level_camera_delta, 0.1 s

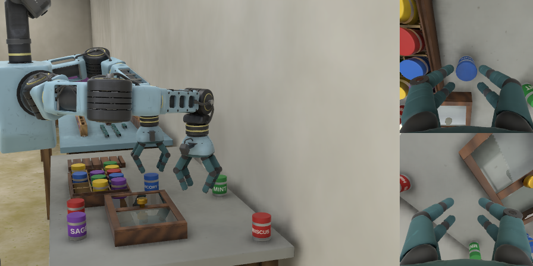R -11 393 1309, -1 100 1, -92 -1 39, 42, tips 19 -29 131, 19 29 131, -19 29 131, -19 -29 131. L -160 416 1584, 0 100 0, 96 0 27, 43, tips 19 29 131, 19 -30 131, -19 -30 130, -19 29 131. Base. Camera 502, 0 19 98, 100 1 0

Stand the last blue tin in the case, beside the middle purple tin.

R553501448499510500501t500500500i500501500m500500500r500500500 L500500500500500500501i500499500m500500500r500500500 B500500500
